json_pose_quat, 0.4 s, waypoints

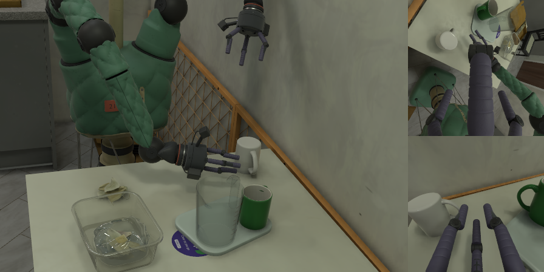R 601 228 83, 29 95 -14, 88 -21 43, 32. L 419 301 334, 51 -33 -79, 75 -28 60, 102. Camera 1793 -345 867, -82 32 -47, 33 94 8
{"right": {"position": [0.601, 0.228, 0.083], "rotation": [0.262, -0.493, -0.573, -0.600], "gripper": 0.032}, "left": {"position": [0.419, 0.301, 0.334], "rotation": [0.296, 0.789, 0.523, 0.128], "gripper": 0.102}}

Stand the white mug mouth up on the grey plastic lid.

{"right": {"position": [0.578, 0.245, 0.078], "rotation": [0.537, -0.657, -0.394, -0.354]}, "left": {"position": [0.419, 0.301, 0.333]}}
